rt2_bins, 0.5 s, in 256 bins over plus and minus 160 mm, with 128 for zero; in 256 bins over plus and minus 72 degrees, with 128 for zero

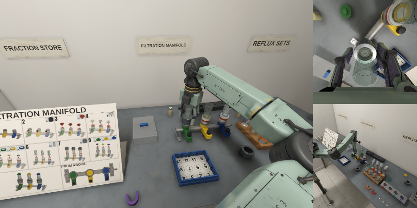R 685 -195 973, 0 0 -100, -75 -67 0, 61. Base. Camera 245 -7 1354, 83 -7 -55, -8 -100 0

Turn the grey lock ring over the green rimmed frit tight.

0 128 128 128 128 128 228 126 128 128 128
